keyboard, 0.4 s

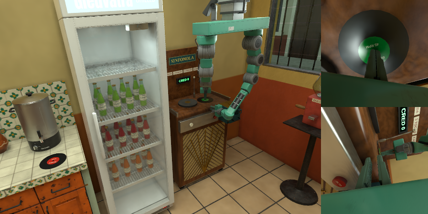R 441 840 1831, -46 7 89, -3 -100 7, 16. L 430 839 2041, 2 99 11, 99 0 -16, 0. Base. Camera 1760, -3 40 92, 100 7 0

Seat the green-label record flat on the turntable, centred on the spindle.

L> f7 s2
